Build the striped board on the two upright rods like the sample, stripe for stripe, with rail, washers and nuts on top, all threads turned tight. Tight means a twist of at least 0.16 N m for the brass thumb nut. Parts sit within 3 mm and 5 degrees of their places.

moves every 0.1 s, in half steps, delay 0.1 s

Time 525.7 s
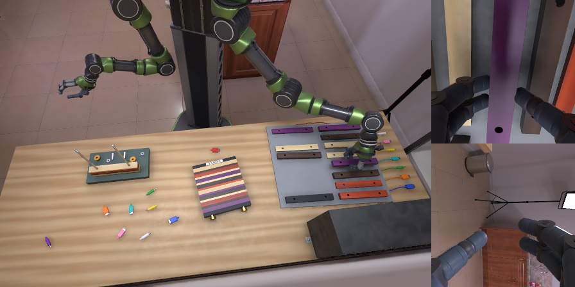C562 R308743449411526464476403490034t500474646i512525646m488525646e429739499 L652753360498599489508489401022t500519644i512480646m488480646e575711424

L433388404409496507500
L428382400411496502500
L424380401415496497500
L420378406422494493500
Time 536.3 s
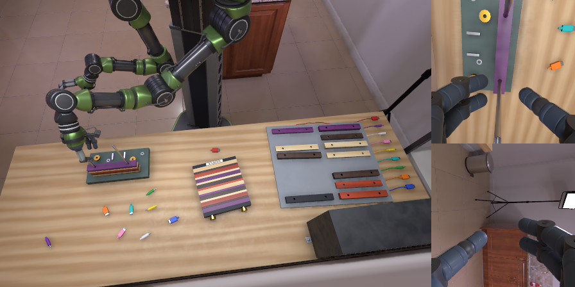C562 R307743450411526464476403490034t500474646i512525646m488525646e429739499 L381705348500600495513495401034t500526645i512475646m488475646e443691411

L577478395441492499500
L598508377432492501500
L610516368426494501500
L617508371425496502500
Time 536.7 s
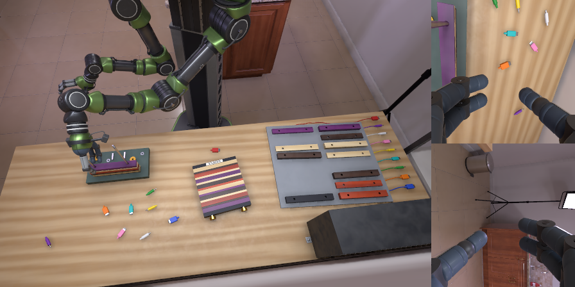C562 R307743449411526464476403490034t500474646i512525646m488525646e429739499 L394703331501593464516464408034t500526645i512475646m488475646e449699411

L622496374425500504500
L627484378425506504500
L630476383425512504500
L636468389426522507500
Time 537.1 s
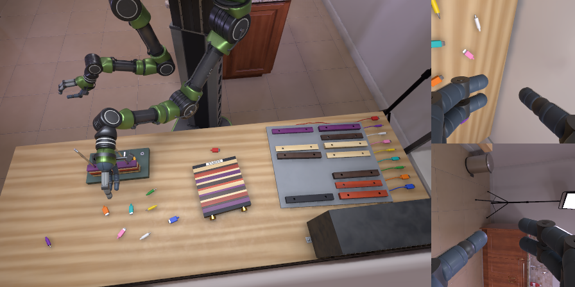C562 R307743450411526464476403490034t500474646i512525646m488525646e429739499 L414702308499569428517429432034t500526645i512475646m488475646e465715412

L642464396429532510500
L636470415440538509500
L617482440455538508500
L597490463468536508500
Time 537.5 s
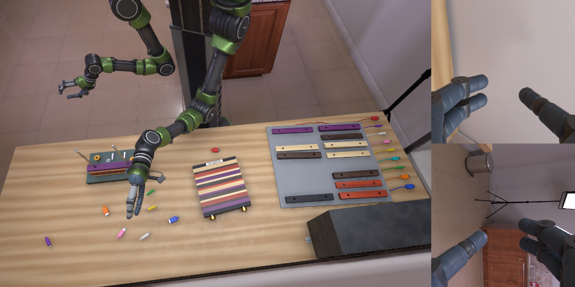C562 R308743449411526464476403490034t500474646i512525646m488525646e429739499 L437695290482536409512408461034t500526645i512475646m488475646e484727414

L587492472474534508500
L594494479478536508500
L625506485487546508500
L656516500493554508500
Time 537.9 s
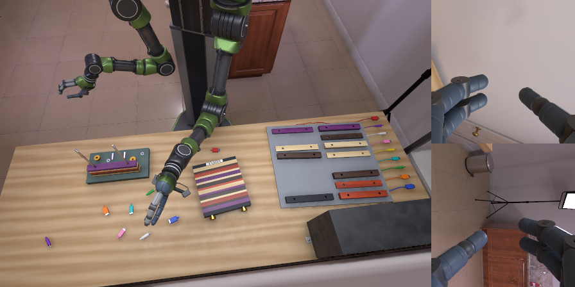C562 R307743450411526464476403490034t500474646i512525646m488525646e429739499 L455694284458520412509404474034t500526645i512475646m488475646e501731415

L675526519502556507500
L677528538509552505500
L672532553515546501500
L665534562520538498500
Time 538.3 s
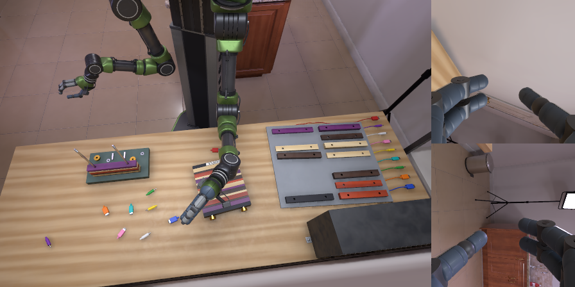C562 R308743449411526463476403490034t500474646i512525646m488525646e429739499 L481698288434520427504405470034t500526645i512475646m488475646e512732415

L661538569523530493500
L656540575527524490500
L652544581528518486500
L649548586530514485500
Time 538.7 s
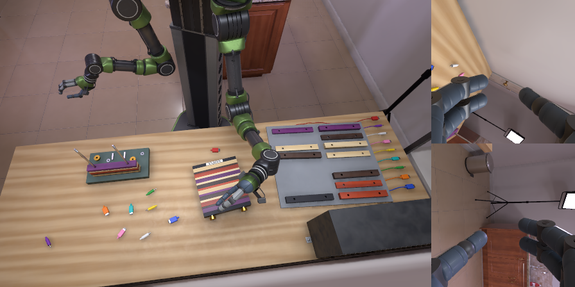C562 R308743449411526464476403490034t500474646i512525646m488525646e429739499 L509705300424531443495410458034t500526645i512475646m488475646e525732417

L643550588534508482500
L640552593536502480500
L635556596537496477500
L631558599538492475500
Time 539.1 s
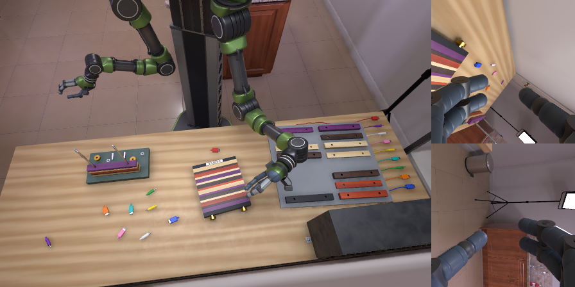C562 R308743449411526464476403490034t500474646i512525646m488525646e429739499 L537716318427551455483423439034t500526645i512475646m488475646e536732421

L626560601541486473500
L623562606541482472500
L617564611542478468500
L614566614543474466500
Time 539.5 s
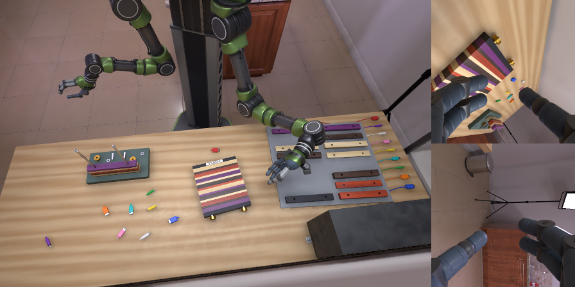C562 R308743449411526464476403490034t500474646i512525646m488525646e429739499 L557727333439569462480440423034t500526645i512475646m488475646e540732426

L608564618544470462500
L604562623545466460500
L598558630544464458500
L590556634544462456500
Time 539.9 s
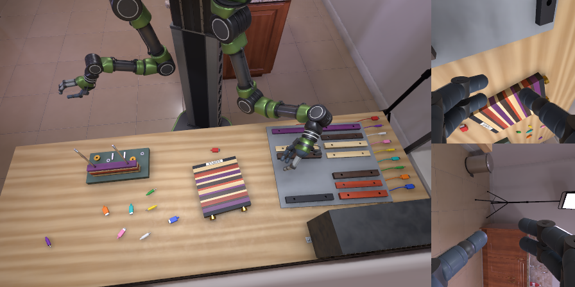C562 R308743449411526464476403490034t500474646i512525646m488525646e429739499 L576739354462589474486466407034t500526645i512475646m488475646e541734433

L581552637543462453500
L567548628541466453500
L548546603532474460500
L531540572523484470500
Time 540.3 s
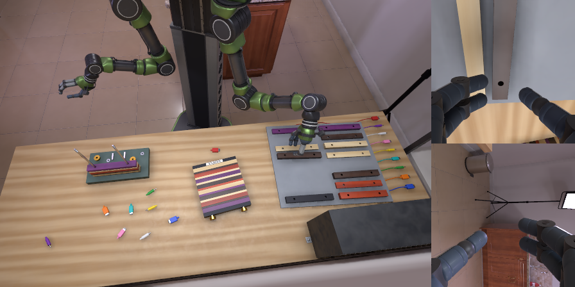C562 R308743449411526464476403490034t500474646i512525646m488525646e429739499 L591749380493600494503495400034t500526645i512475646m488475646e533738442

L516526539
hold
hold
hold
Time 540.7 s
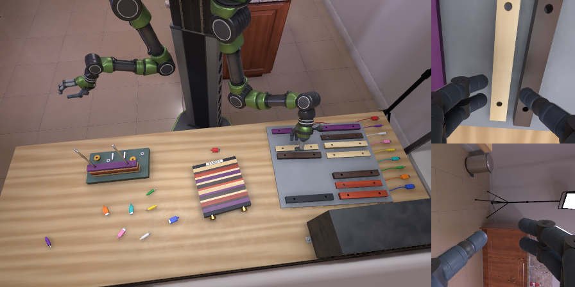C562 R308743449411526464476403490034t500474646i512525646m488525646e429739499 L594753385500600499506499400034t500526645i512475646m488475646e530739444

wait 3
L496498501
hold
L496500501
hold
